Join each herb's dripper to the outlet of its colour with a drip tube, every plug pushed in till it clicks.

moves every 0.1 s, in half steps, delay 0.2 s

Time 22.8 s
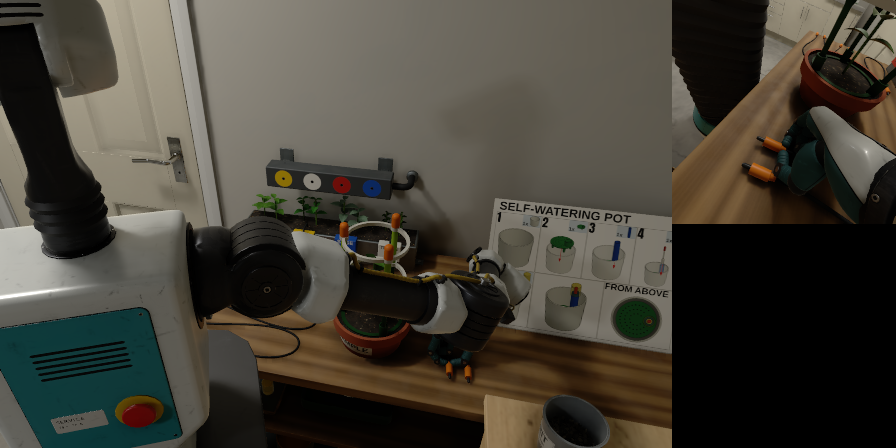C533 R559705427494594466401499517000t517535606i519554608m506543567r490541560l479540554e547623384

R497462503t501506497i501495497m500501498r499501498l500501499
R505452522504510501500m500500497l500501498
R509452545510520503500i501495497m500500497r500501498
R509448566513526503500m500501498r500501498l500500498
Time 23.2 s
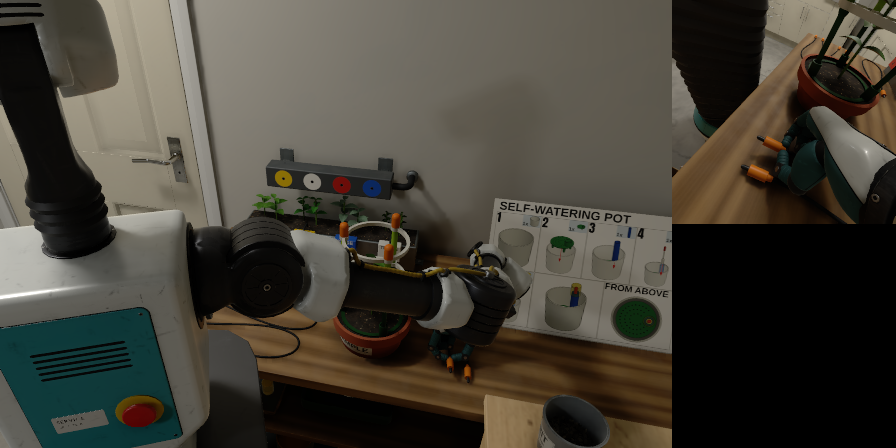C533 R559700428494594467402499517000t518535606i519553608m506544566r490541559l478541553e549619383

R506440582513528503500m500501498
R497436590510526501500
R486436590508524499500
R473436593505522497500t500507497i501494497r500501499l500501500
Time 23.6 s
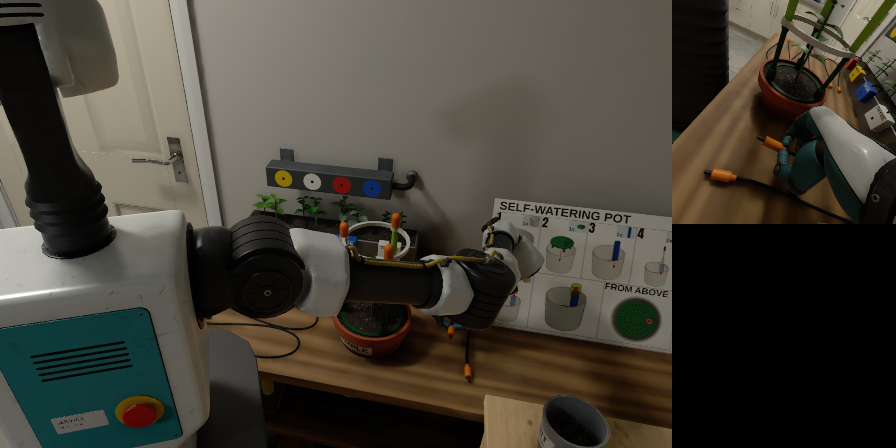C533 R562689443486596477407495535000t518536606i519553608m506545563r490542557l478541551e550615388

R463438589503518497500
R451442585501516498500i502493496
R440444583501516498500t501508496
R431446575501514498500i501492496
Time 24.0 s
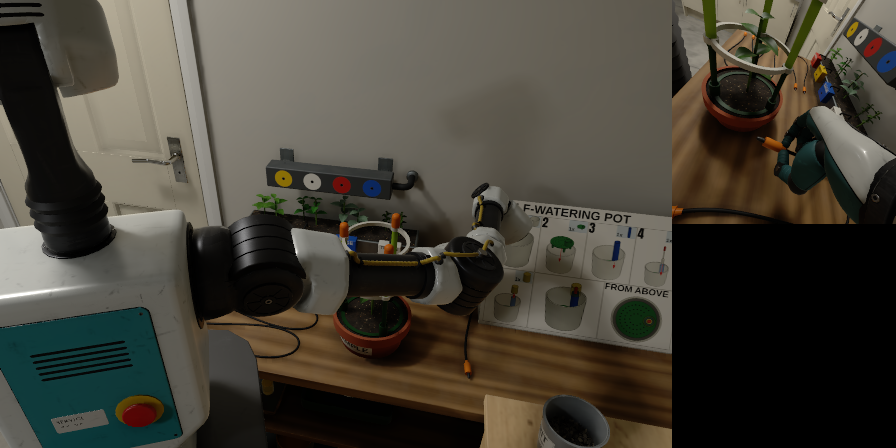C533 R556677463484597482413495549000t517536606i519553608m506545563r490543556l478542551e547615395

R422450567502512501500
R412452556502512504500t501508496
R406454548500512506500t501509496i500492495
R402454535500512503500t502510495i501491494
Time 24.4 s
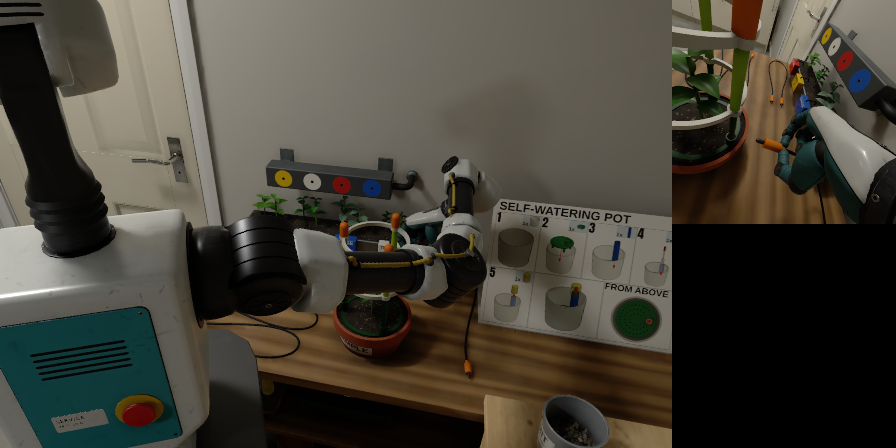C533 R541666480482597484418494557000t517536606i520553608m506545563r490543556l478542551e543618401

R398448526500512503500i501490494
R397446509500510500500t502511495
R398444497500512497500t502511494
R401446481500512494500i502489493
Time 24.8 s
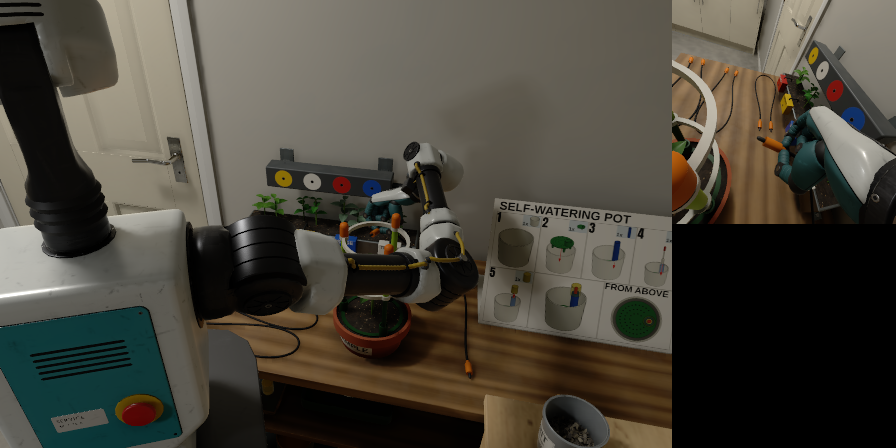C533 R520656488479597485423493564000t517536606i519553608m506545563r490543556l478542551e540621403

R400448467501512493500t502512494
R399458455501512493500
R399470445501512493500
R400486441501516493500
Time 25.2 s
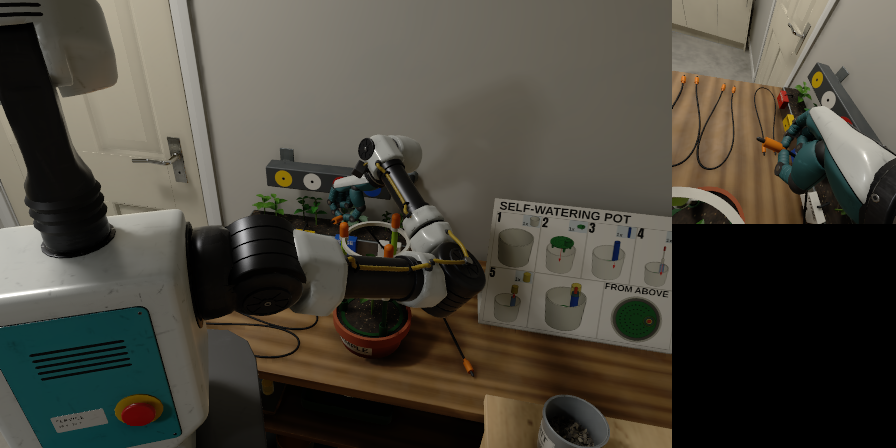C533 R499646483483598487429497570000t517537606i519553608m506545563r490543556l478542551e542621399

R403502441502522494500
R419516457501534498500
R437526475502544504500
R460532495499550507500
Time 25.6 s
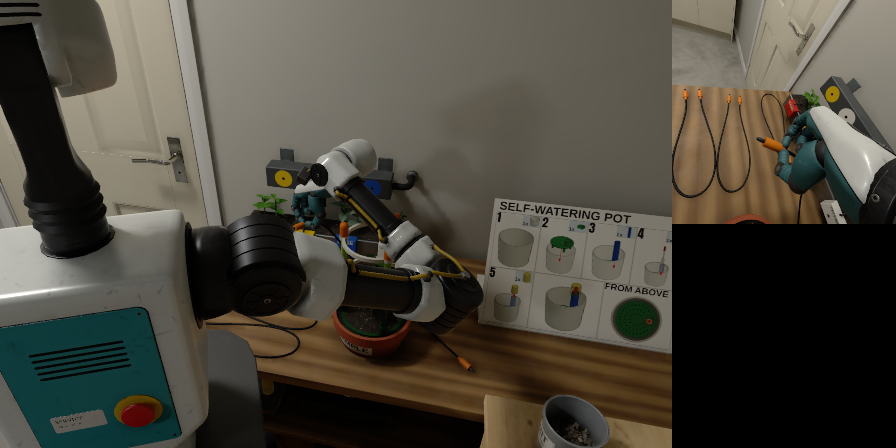C533 R479644472486599491440499580000t517537606i519553608m506545563r490543556l478542551e541626395

R479534506496554507500
R495534512493556505500
R504534514492554503500
R510536516489554504500
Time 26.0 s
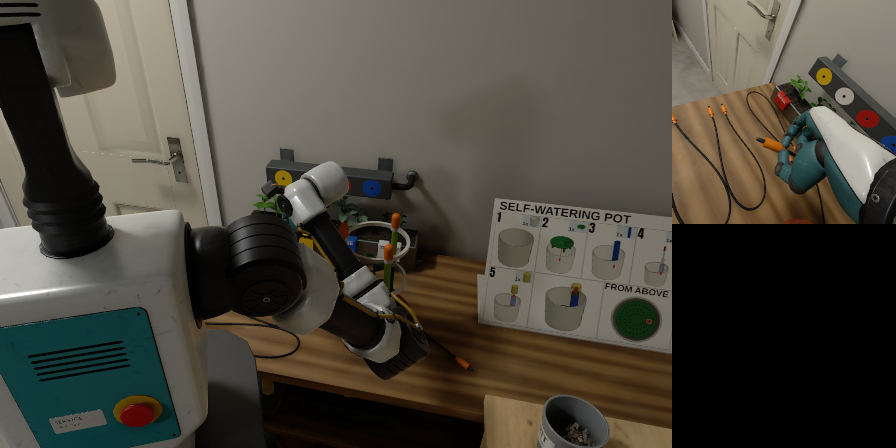C533 R471651471478598496474498596000t517537606i519553608m506545563r490543556l478542551e522649392

R514534517490554502500
R521530521493556499500
R526528522494556498500
R532526524495556496500
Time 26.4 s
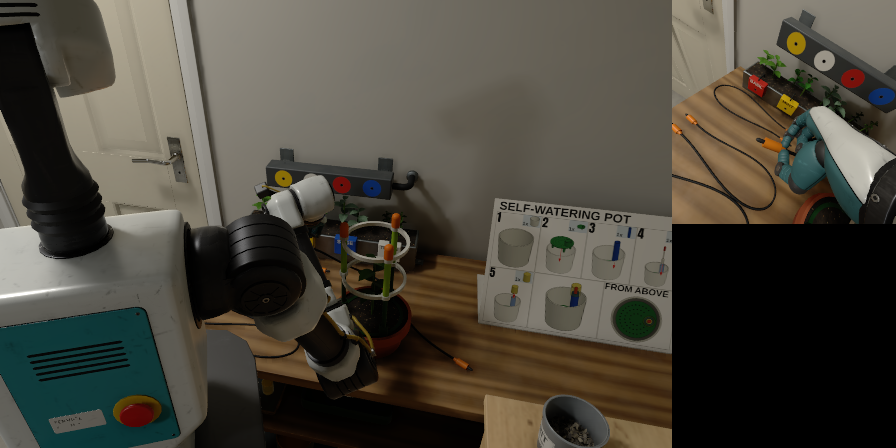C533 R474659475474596499514505599000t517537606i519553608m506545563r490543556l478542551e502661390

R538526527497554492500
R543524529498554490500
R548526530498556487500
R553526530499554483500
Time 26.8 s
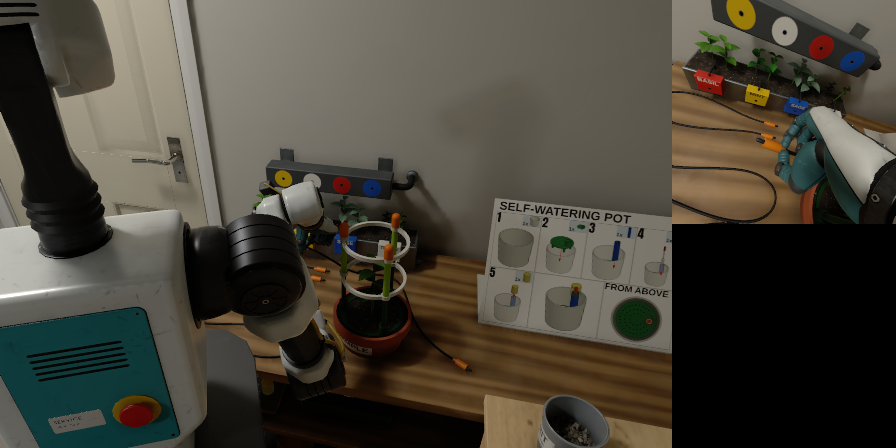C533 R481665480477597506552507585000t517537606i519553608m506545563r490543556l478542551e489664391

R556528530497552482500
R560530528497552482500
R564534523497554482500
R569538517497552482500
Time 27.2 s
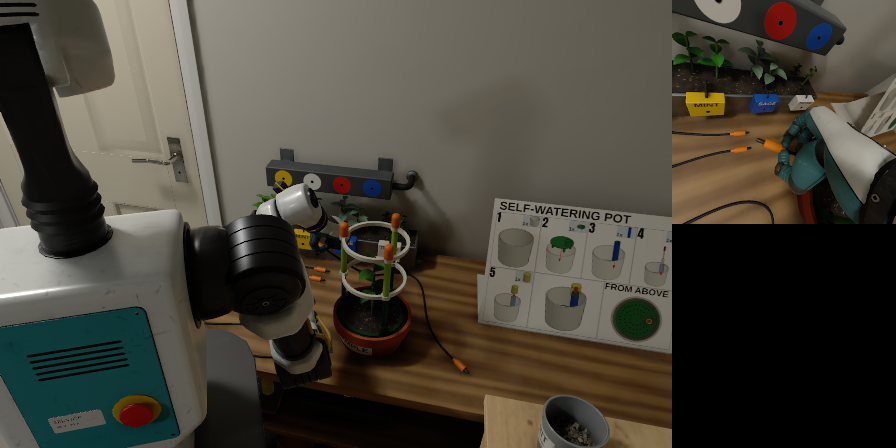C533 R493672487491599510582502557000t517537606i519553608m506545563r490543556l478542551e483663396

R573540513498554480500
R579542507503554481500
R580542502509552484500
R574536497512546486500
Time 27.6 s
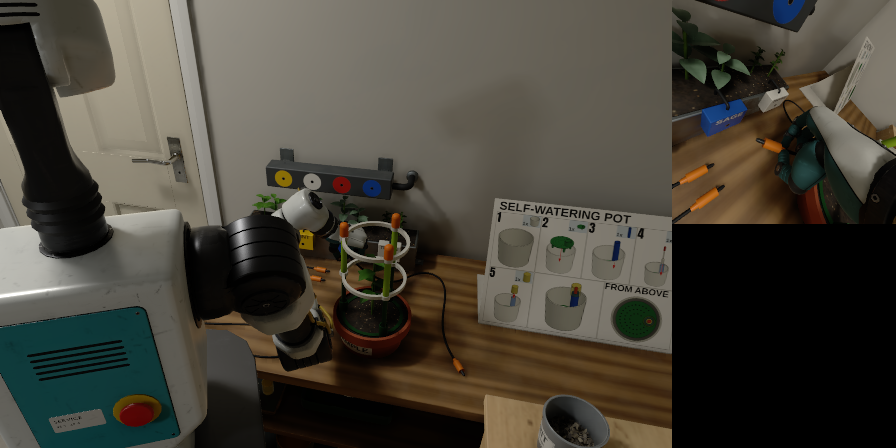C533 R509681490508599509597490521000t517537606i519553608m506545563r490543556l478542551e483660403

R565532495516540487500
R552526495516532490500
R539518494516524493500
R522508495511514496500
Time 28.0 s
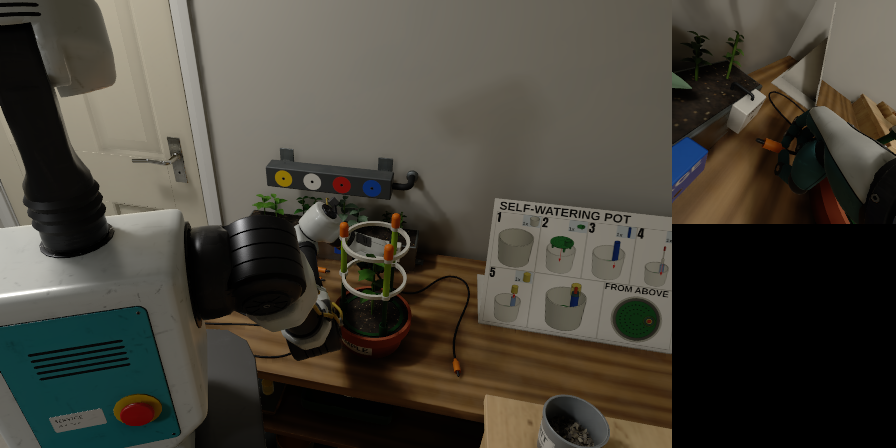C533 R525689490521597513597481488000t517537606i519553608m506545563r490543556l478542551e487657407

hold
R498496499501500498500
hold
hold
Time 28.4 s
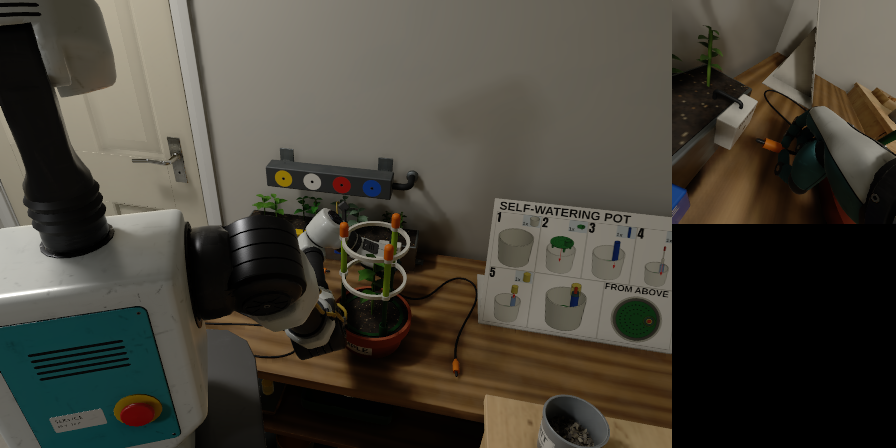C533 R530692490524595517595479478000t517537606i519553608m506545563r490543556l478542551e489656407

R502496501498502496500
R505496504496504489500
R505496507496504486500
R505498507495504485500
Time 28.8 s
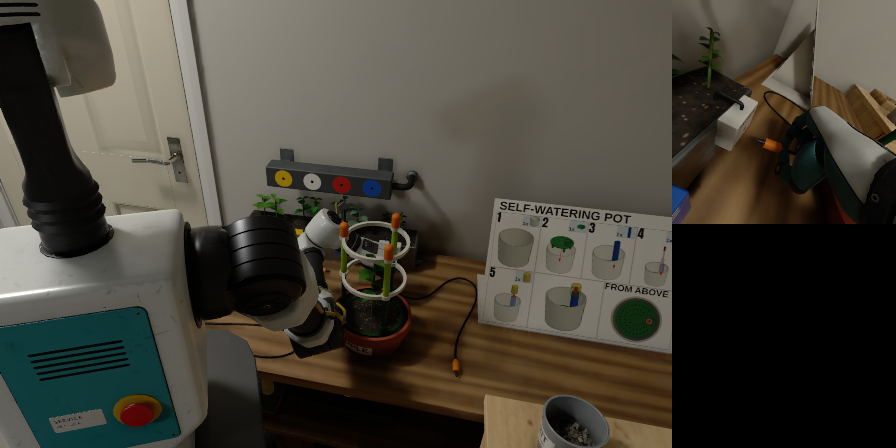C533 R530691491527595516595477478000t517537606i519553608m506545563r490543556l478542551e489656407

R506496508495504485500
R506496508495504485500
R505496507496502486500
R502496504498502490500
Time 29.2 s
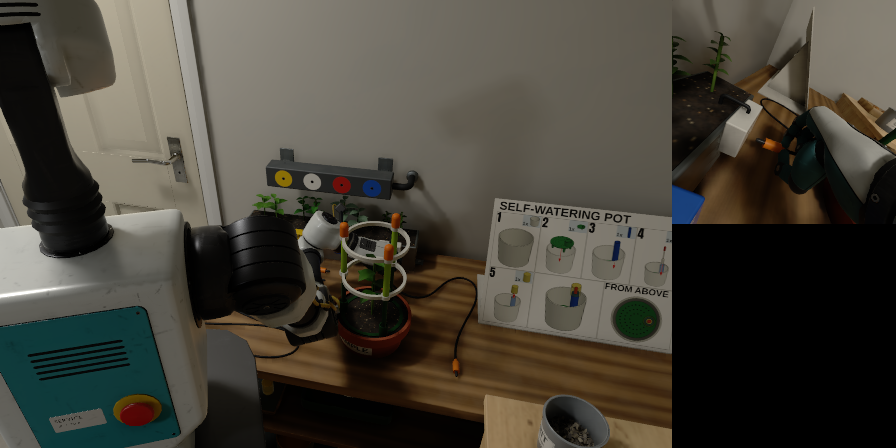C533 R532692492538592511591466476000t517537606i519553608m506545563r490543556l478542551e486654412

R502496501500500494500
R500494500500500497500
hold
R498496496
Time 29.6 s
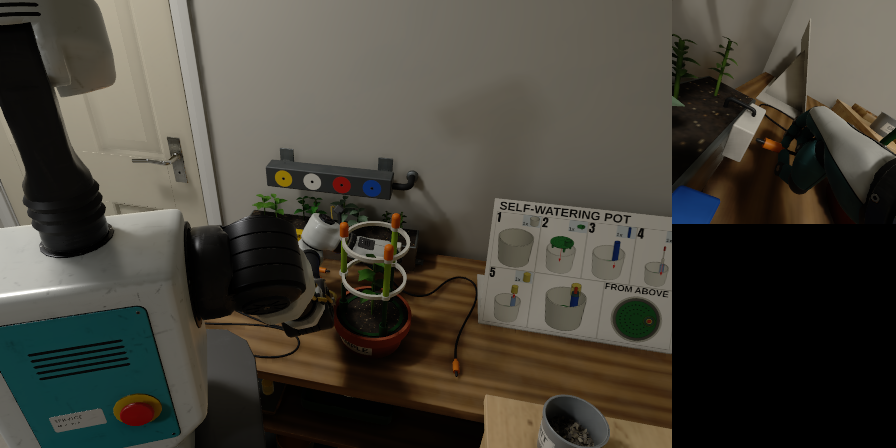C533 R533691494544589509588459476000t517537606i519553608m506545563r490543556l478542551e484651415

hold
hold
R498496499
R497496500
R497494503
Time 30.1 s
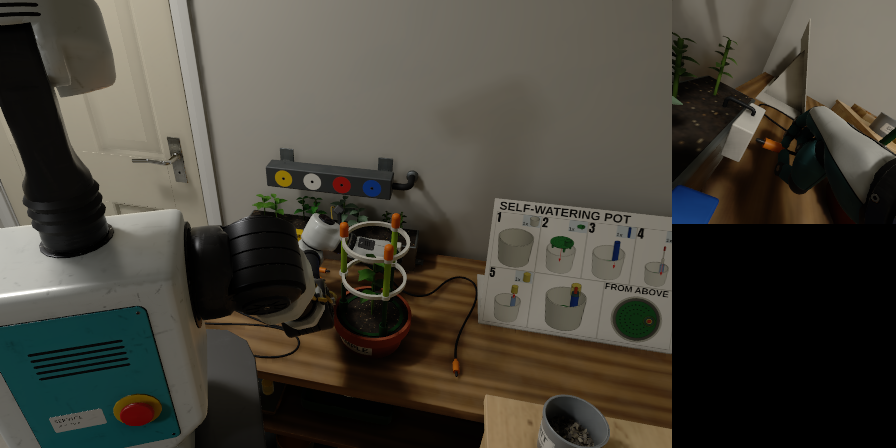C533 R533691493544589509588459476000t517537606i519553608m506545563r490543556l478542551e484651415

R500494506
R500496506
R500496506
R498494506
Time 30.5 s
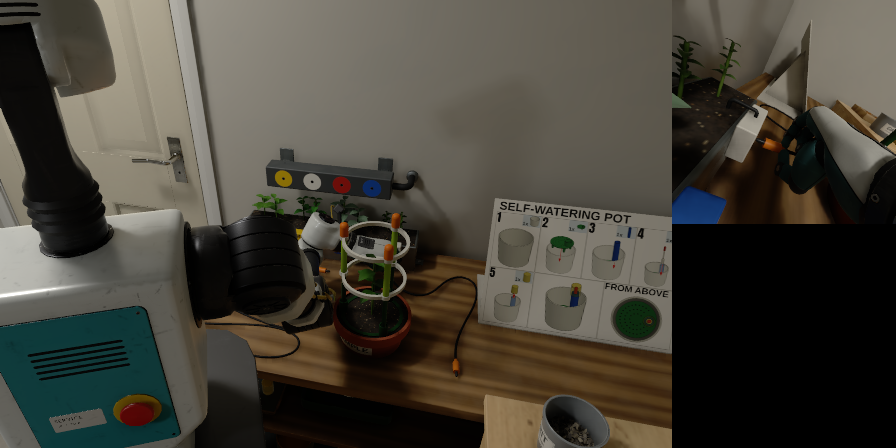C533 R533691495544589509588459476000t517537606i519553608m506545563r490543556l478542551e484650416

R495494506
R493494508
R492492509
R495492509
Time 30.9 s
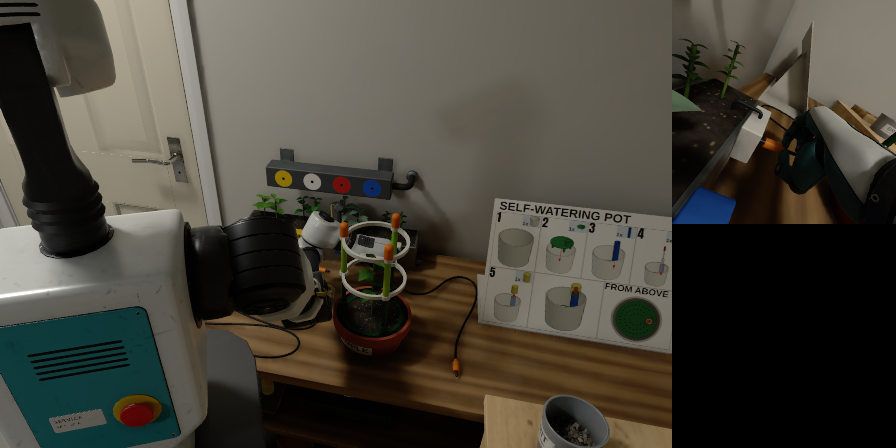C533 R533691496544589509588459476000t517537606i519553608m506545563r490543556l478542551e483649418

R496494507
hold
hold
hold
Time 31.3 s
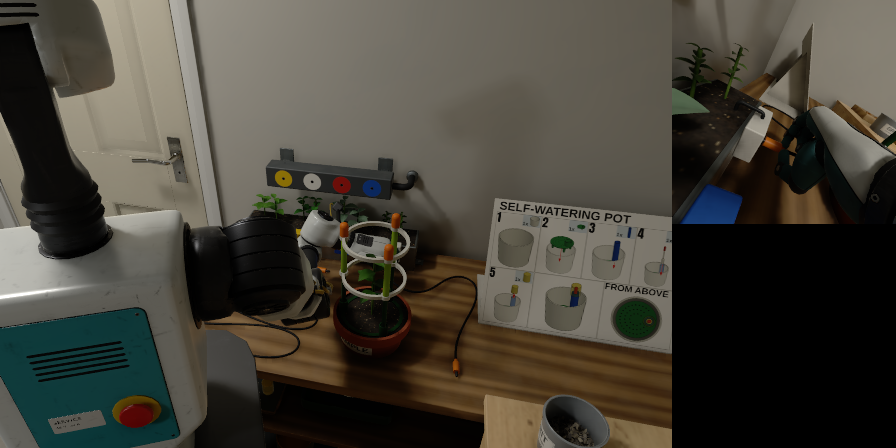C533 R532691497544589509588459476000t517537606i519553608m506545563r490543556l478542551e482648419

R499494507t503517489i503484488
R498492511t504519488i504482487
R498492517
R499490520t504519488
hold
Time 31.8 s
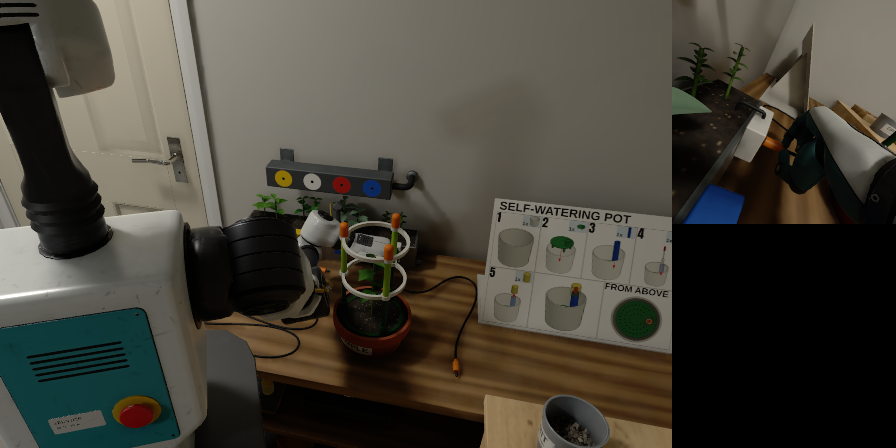C533 R532691497544589508588459476000t517537606i519553608m506545563r490543556l478542551e482647420

hold
R498494511
hold
hold
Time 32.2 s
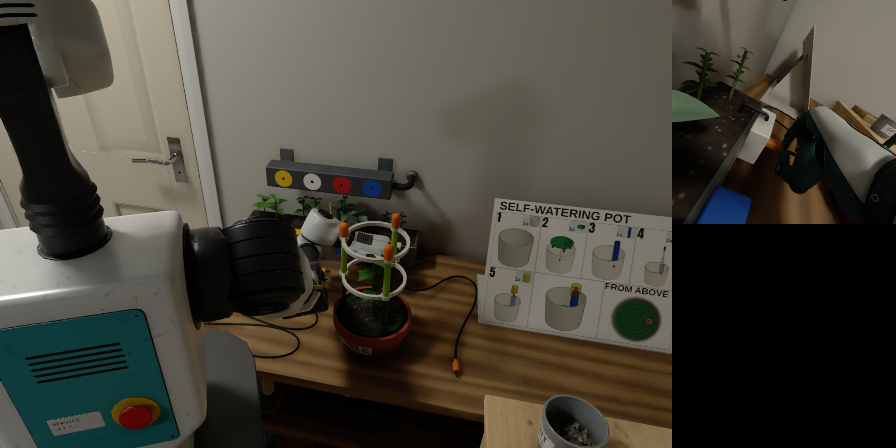C533 R532691498544589508588459476000t516537606i519553608m506545563r490543556l478542551e481646422

R498492511
R500492516
R499492520
R500492524
R500492524
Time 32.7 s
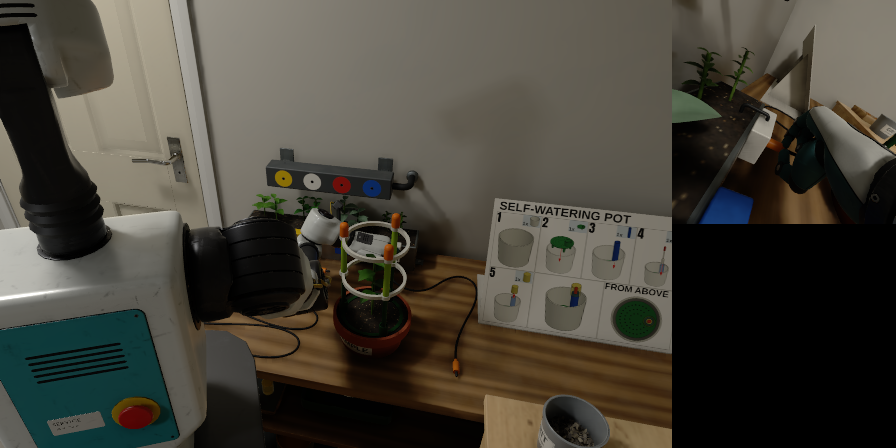C533 R532691498544589508588459476000t516538606i519553608m506545563r490543556l478542551e481645422

hold
R500492518
R499494510
R499494502
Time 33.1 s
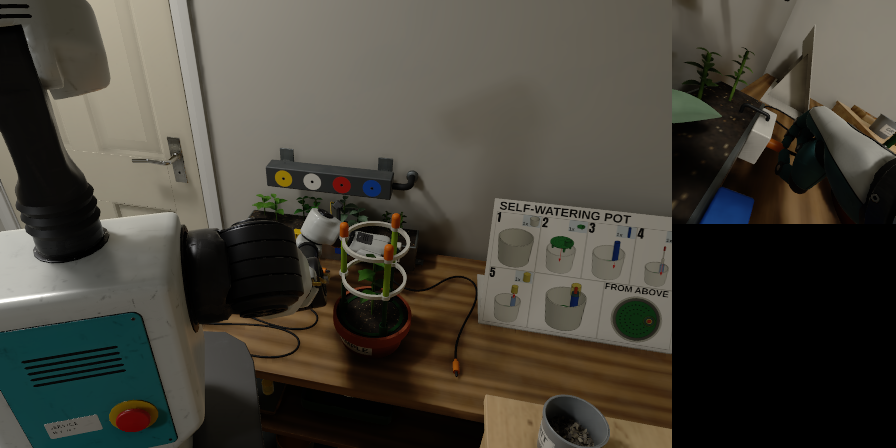C533 R532691498544589508588459476000t516538606i519553608m506545563r490543556l478542551e481644423

R498494496
R498496493
R497496492
hold
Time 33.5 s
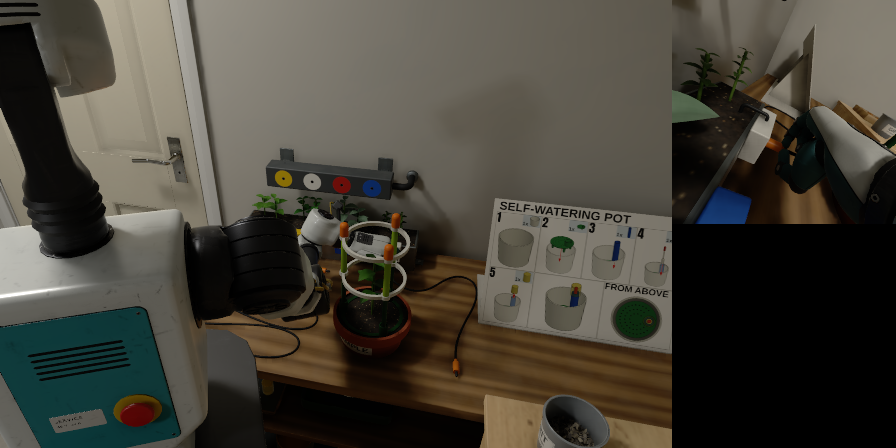C533 R532691498544589509588459476000t517538606i519553608m506545563r490543556l478542551e482647421

R498496493
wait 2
R498496496
R498496499
R498496499t503513492i503489491m500500502r500499502l501499501
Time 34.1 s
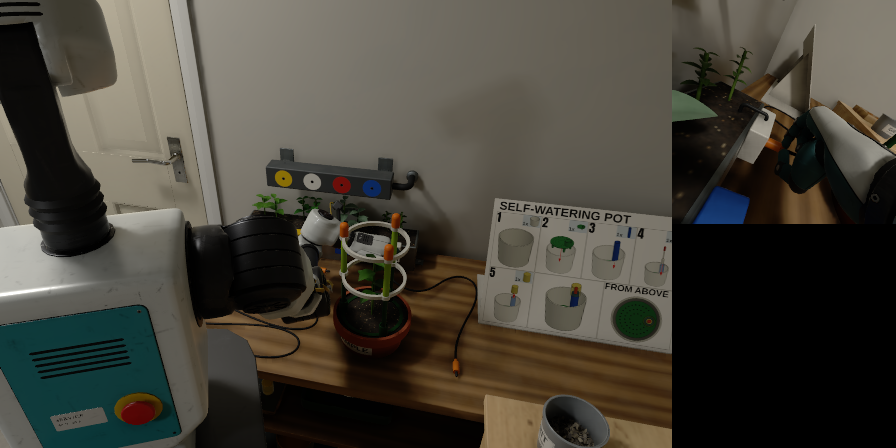C533 R532691498544590509588459476000t517537606i519553608m506545563r490543556l478542551e482648420

Rt501501498i500502497m500499504r500499504l501498505
Rt501492500i499512499m500499509r500497507
Rt500490501i498513500m500499506r500498507
Rt500490502r500499505l500500502
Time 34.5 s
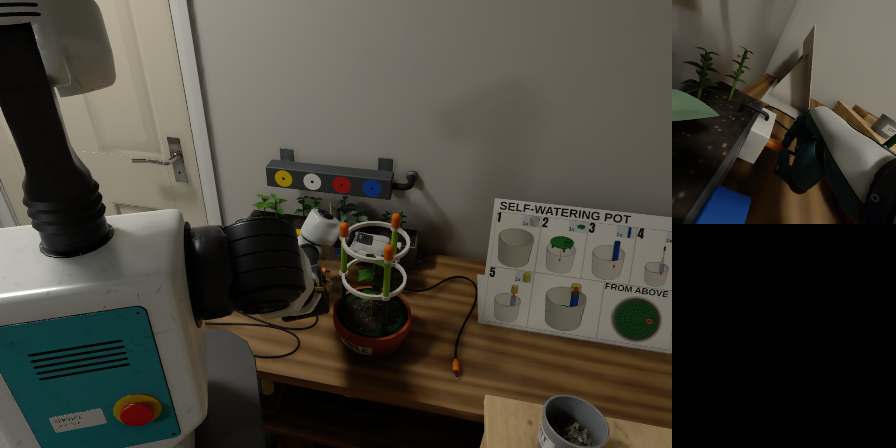C533 R532691498544590509588459476000t517537606i519555607m506544566r490542559l478540554e482647421

Rt500496501i499503501m500500504r500500502l500500502
Rt500500499r500500502
Rt500501499i500499500l500500502
hold
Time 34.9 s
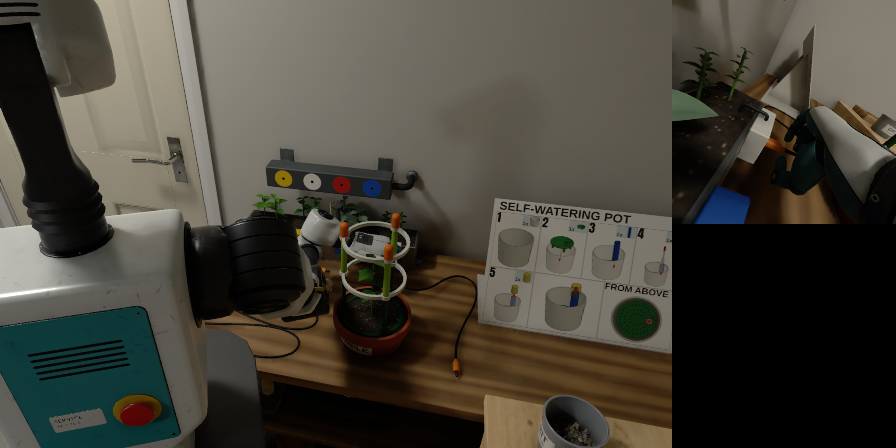C533 R532691498544589509588459476013t517527607i517566608m507543573r490540565l478540557e482647420

hold
R496482489t499495500i499505500l501499501
R493468478
R485454477502496501500
R475442484505490504500t500499500i500501500
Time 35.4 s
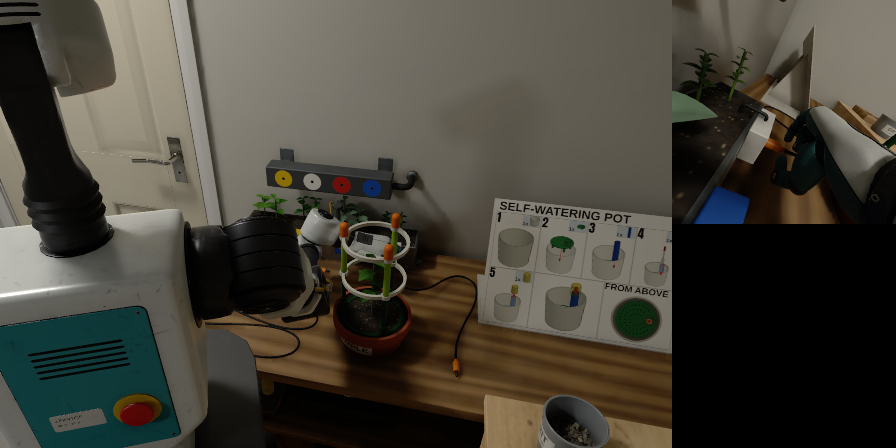C533 R532690498544589509588459476013t517527606i517567608m507543574r490540566l478540559e482648419

R454434495505484512500
R435436505503476521500
R416452512502468528500
R406478512500464534500
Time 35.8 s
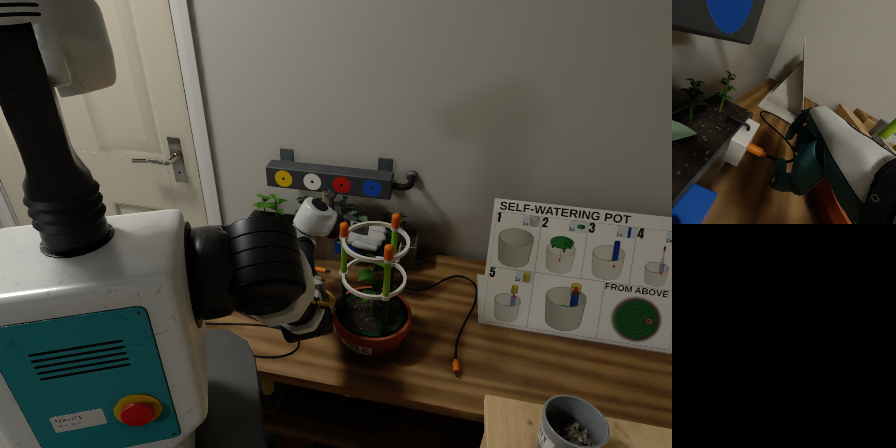C533 R526679495539591514591464481019t517523606i517571608m507543574r490540566l479539560e483653413

R411518508498464533500
R426554503498470530500
R449572498497478521500
R463572497497484516500
